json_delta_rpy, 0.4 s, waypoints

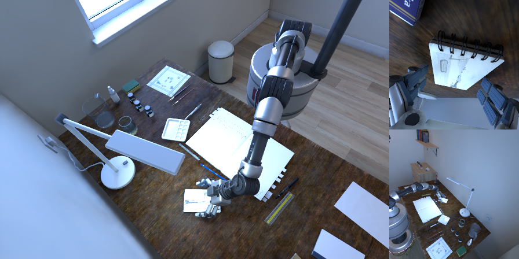R 750 79 24, 42 -49 -76, 76 65 0, 114. Camera 884 284 948, -34 -42 -84, -67 74 -10

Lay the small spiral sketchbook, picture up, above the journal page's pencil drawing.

{"arm": {"rotation": {"roll": 0.1, "pitch": 0.0, "yaw": 0.0}, "grip": 0.82}}
